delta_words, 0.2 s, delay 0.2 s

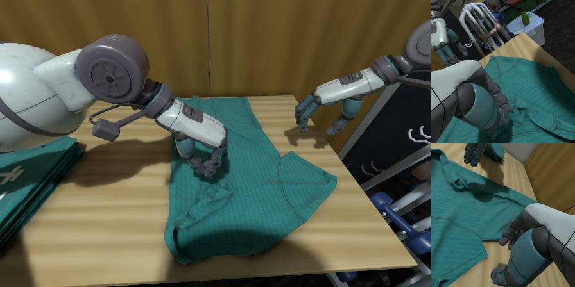R 290 314 388, 0 100 5, -95 -1 30, 46, tips 22 25 153, 30 91 155, 6 92 154. L -26 321 251, 1 100 0, -100 1 -8, 0, tips 20 -51 153, 30 -66 155, 6 -64 154. Base. Head -3 44. Camera 430, 0 70 72, 100 0 0

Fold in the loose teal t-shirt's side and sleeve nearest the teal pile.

R left 37 up 5 away 27 ccw 1 close 12t500507499i500495499m500495500 L right 8 down 1 near 2 tipaway 0 open 39t501523500i500478500m500477500 B500500500
